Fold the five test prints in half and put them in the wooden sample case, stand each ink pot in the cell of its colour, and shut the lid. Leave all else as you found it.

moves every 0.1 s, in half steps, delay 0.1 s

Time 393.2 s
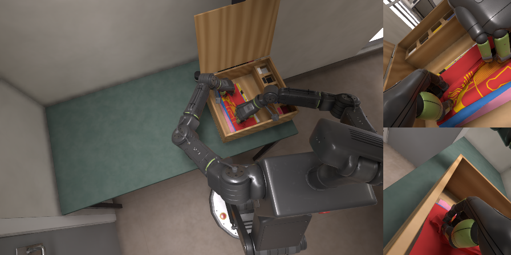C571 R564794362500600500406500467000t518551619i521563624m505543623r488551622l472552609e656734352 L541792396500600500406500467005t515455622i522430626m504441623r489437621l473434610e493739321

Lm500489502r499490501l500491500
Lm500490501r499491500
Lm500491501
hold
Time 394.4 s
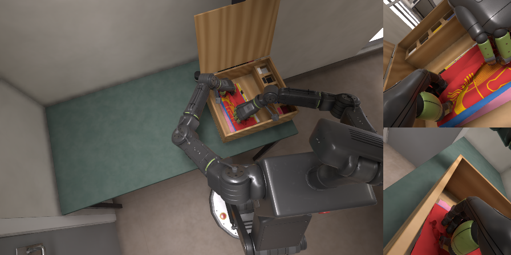C571 R563794362500600500406500467020t511524624i521562625m504555625r488558622l472559609e656734352 L541792396500600500406500466017t514456622i521423625m504425625r487424621l473423610e493739321

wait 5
L501500498
hold
L502500499
L502502499
hold
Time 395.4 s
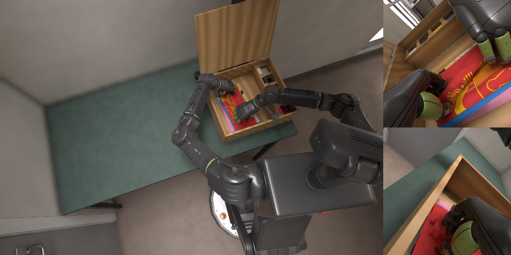C571 R564794362500600501406500467024t510521624i521562625m504556625r488558622l472559609e656734352 L541793396500600500406500467017t514456622i521423625m504425625r487424621l473423610e493739321

hold
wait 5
Li499487500m500488501r500486501l502497500
Lm500487501l502493499
Li500488500m500487501r500485500l502493499
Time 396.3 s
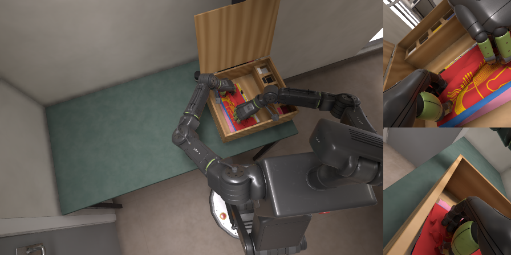C571 R564794362500600501406500467024t510521624i521562625m504556625r488558622l472559609e656734352 L541793396500600500406500467022t514456622i521418625m504422625r487417622l474421610e493739321

Li500493500m500487500r500490499l500494499
Li500495500m499488500l500496500
Li500495500l500497500
Li500496500l500497500
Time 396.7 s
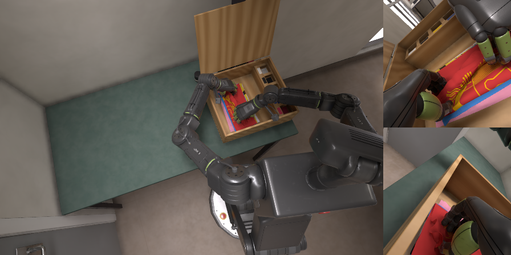C571 R564794362500600501406500467024t510521624i521562625m504556625r488558622l472559609e656734352 L541793396500600501406500467033t514456622i521408625m504409625r487405622l474413609e493739321

Lm500496500l499496499
Ll499496499
Ll499496499
hold
